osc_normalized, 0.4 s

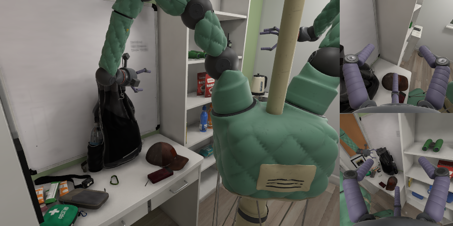R 473 -110 726, 18 98 -7, 91 -14 40, 102. L 292 518 536, 89 -41 -18, -23 -78 59, 102. Camera -683 329 706, 94 5 -34, 5 -100 0

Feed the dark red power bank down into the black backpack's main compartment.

[0.000, 0.000, 0.000, 0.000, 0.000, 0.000, -1.00, -0.210, -0.080, -0.562, -0.217, 0.274, -0.082, -1.00]
